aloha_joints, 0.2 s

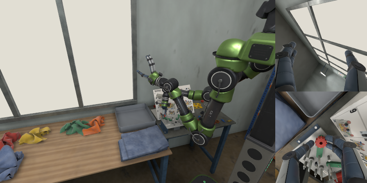R joints -24 33 55 39 -96 79, 571 74 107, 1 0 -100, 59 -81 0, 29, tips 0 -27 146, 12 20 147, -12 19 147. L joints 13 0 144 1 -56 0, 561 326 630, 77 16 62, 60 13 -79, 126, tips 0 75 145, 12 -74 147, -12 -74 147. Torso joints 729. Base. Camera -204 917 924, 73 -52 -45, -58 -81 -1
[0.219, -0.005, 2.513, 0.011, -0.969, -0.007, 1.00, 0.000, 0.075, 0.145, 0.012, -0.074, 0.147, -0.012, -0.074, 0.147, -0.421, 0.584, 0.958, 0.682, -1.678, 1.382, 0.23, 0.000, -0.027, 0.146, 0.012, 0.020, 0.147, -0.012, 0.019, 0.147, 0.729, 0.000, 0.000, 0.000]

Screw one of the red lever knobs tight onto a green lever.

[0.219, -0.007, 2.516, 0.012, -0.969, -0.008, 1.00, 0.000, 0.075, 0.145, 0.012, -0.074, 0.147, -0.012, -0.074, 0.147, -0.420, 0.486, 1.122, 0.687, -1.482, 1.722, 0.07, 0.000, -0.013, 0.141, 0.012, 0.012, 0.144, -0.012, 0.011, 0.144, 0.729, 0.000, 0.000, 0.000]
